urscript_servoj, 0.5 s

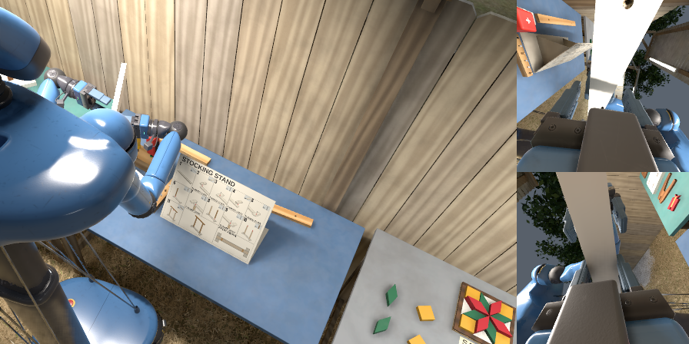R joints 0 14 89 97 -105 1, 460 2 404, -28 96 5, 20 11 -97, 49. L joints 6 19 92 88 -107 10, 507 50 420, -15 -98 -15, -20 -11 97, 79. Torso joints 816. Base. Camera -498 -625 1544, 63 5 -77, 26 -95 15
servoj([-0.0082, 0.2457, 1.5527, 1.6846, -1.8270, 0.0261]) # right
rq_move(123) # right
servoj([0.1133, 0.3365, 1.6114, 1.5299, -1.8705, 0.1744]) # left
rq_move(41) # left
set_torso([0.816])
set_base([0.000, 0.000, 0.0000])

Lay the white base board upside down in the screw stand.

servoj([-0.0080, 0.2451, 1.5538, 1.6865, -1.8266, 0.0248]) # right
rq_move(150) # right
servoj([0.0709, 0.3134, 1.6366, 1.5116, -1.8236, 0.1787]) # left
